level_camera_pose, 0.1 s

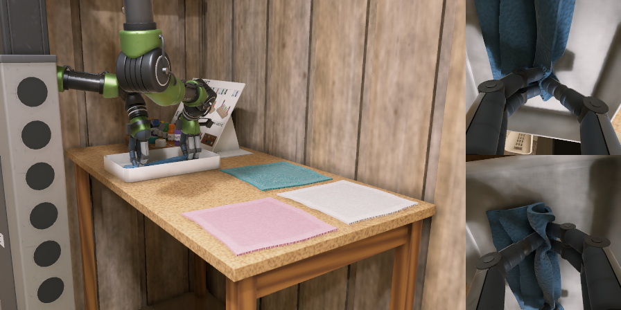R -145 338 1419, -4 100 7, 56 8 -82, 1, tips 0 -9 142, 12 9 145, -12 10 145. L -286 335 1322, -6 99 9, 56 11 -82, 0, tips 0 6 142, 12 -9 145, -12 -8 145. Base. Camera 1167, 0 22 97, 100 -1 0
R464584605496600507556508418001t500500500i500500500m500500500 L429584581494599509556511418000t500500500i500500500m500500500 B500500500

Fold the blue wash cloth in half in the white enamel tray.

R463585606496600507556508418000t500508496i500493497m500493497 L427584582494599509556511418000t500491496i500509497m500508497
